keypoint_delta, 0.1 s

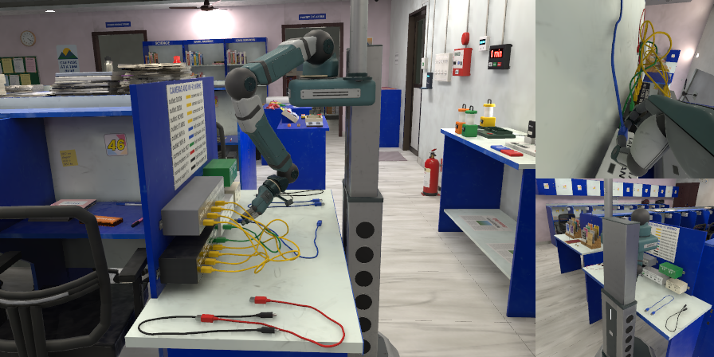R -103 489 1375, -77 63 6, -11 -3 -99, 3, tips 19 33 107, 19 58 108, 7 45 63. Base. Camera 546, -1 24 97, 100 3 0

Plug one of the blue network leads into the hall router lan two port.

R496502501500500498501500507t502517490i502484490m500500500 B500500500
